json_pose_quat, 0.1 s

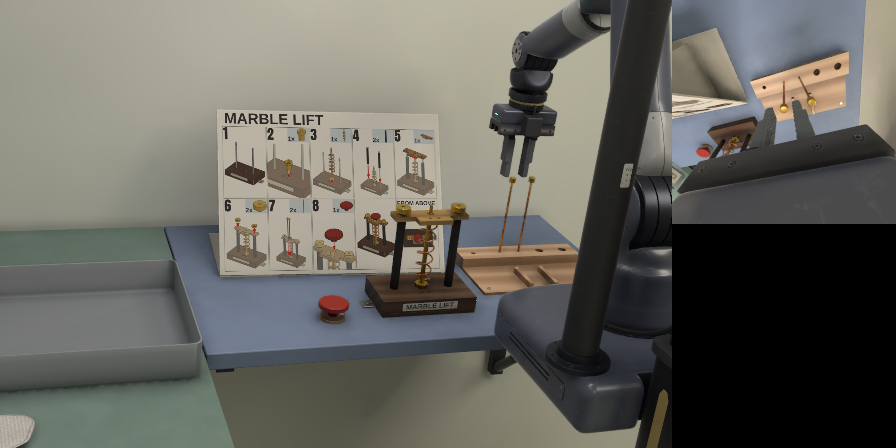R 489 -3 191, -2 3 -100, -1 -100 -3, 26. Base. Camera -1137 889 805, 87 -30 -38, -29 -95 9
{"arm": {"position": [0.489, -0.003, 0.191], "rotation": [0.016, -1.000, 0.003, 0.012], "gripper": 0.026}, "base": [0.000, 0.000, 0.000]}

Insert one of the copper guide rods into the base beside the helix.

{"arm": {"position": [0.489, -0.003, 0.179], "rotation": [0.015, -1.000, 0.002, 0.011]}}
